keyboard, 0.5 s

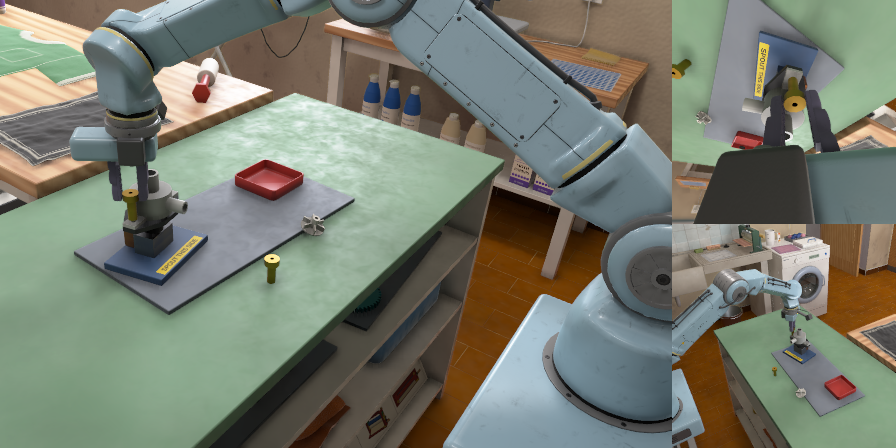R -235 446 785, 0 100 0, -99 0 -14, 22. Base. Camera 586, 4 52 85, 100 -9 0

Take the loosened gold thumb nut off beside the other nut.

> a2 r2 w5 q32 x6
